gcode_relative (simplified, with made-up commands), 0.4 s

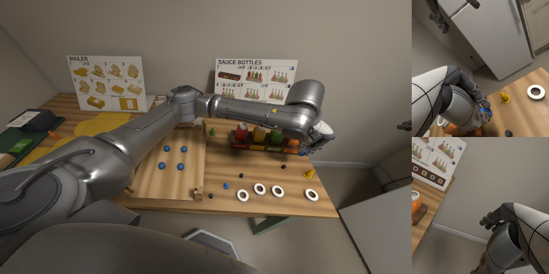R 538 -439 247, 0 0 -100, 100 0 0, 104, tips 9 -10 133, 25 112 135, 6 113 135, -11 113 131. L 520 -216 129, 0 0 -100, -39 92 0, 3, tips 16 -37 134, 26 -55 135, 6 -58 135, -11 -45 65. Base. Camera 129 23 531, 62 22 -75, 33 -94 0

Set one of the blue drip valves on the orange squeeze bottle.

T2 G91 G1 X77.5 Y0.8 Z29.0 A0.0 B0.1 C1.8 S0.0
T2 M100 (thumb) -0.2 -1.4 -0.7
T2 M100 (ring) 0.0 -1.0 -0.8
